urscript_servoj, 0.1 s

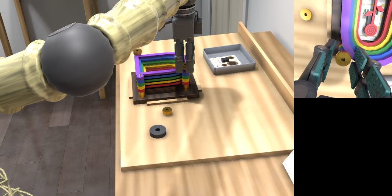R joints 125 47 62 98 -67 -86 -102, 757 -268 121, 0 0 -100, 56 83 0, 36. Torso joints 480. Camera 277 -1131 640, 32 78 -54, 90 -42 -8
servoj([2.1817, 0.8190, 1.0826, 1.7081, -1.1738, -1.5017, -1.7722])
rq_move(172)
set_torso([0.480])

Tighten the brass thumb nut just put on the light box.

servoj([2.1612, 0.8252, 1.1156, 1.7051, -1.1858, -1.5206, -2.0982])
rq_move(224)
set_torso([0.479])
